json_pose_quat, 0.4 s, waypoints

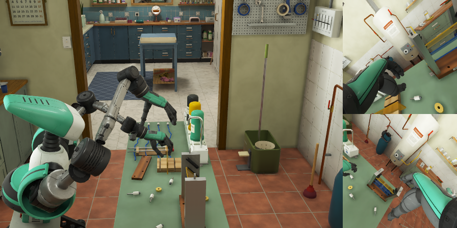R 483 -115 452, 0 0 -100, 100 0 0, 96, tips 15 -12 123, 21 106 124, 4 106 125, -13 107 122, -28 104 102. L 561 123 185, 36 -8 -93, -91 18 -36, 20, tips 15 -29 125, 24 -64 125, 6 -64 125, -10 -41 66, -22 -39 59. Base. Camera 252 -1363 984, 21 91 -37, 97 -23 -1
{"right": {"position": [0.483, -0.115, 0.452], "rotation": [0.001, -0.707, -0.707, 0.000], "gripper": 0.096, "thumb": [0.015, -0.012, 0.123], "index": [0.021, 0.106, 0.124], "middle": [0.004, 0.106, 0.125], "ring": [-0.013, 0.107, 0.122], "little": [-0.028, 0.104, 0.102]}, "left": {"position": [0.561, 0.123, 0.185], "rotation": [0.115, -0.623, 0.760, -0.145], "gripper": 0.020, "thumb": [0.015, -0.029, 0.125], "index": [0.024, -0.064, 0.125], "middle": [0.006, -0.064, 0.125], "ring": [-0.010, -0.041, 0.066], "little": [-0.022, -0.039, 0.059]}, "base": [0.000, 0.000, 0.000]}

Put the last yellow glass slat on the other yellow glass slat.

{"right": {"position": [0.484, -0.115, 0.453], "rotation": [0.000, -0.707, -0.707, 0.001]}, "left": {"position": [0.603, 0.279, 0.148], "rotation": [0.021, -0.629, 0.777, -0.027], "gripper": 0.019, "thumb": [0.015, -0.029, 0.124], "ring": [-0.010, -0.041, 0.065], "little": [-0.021, -0.039, 0.059]}}
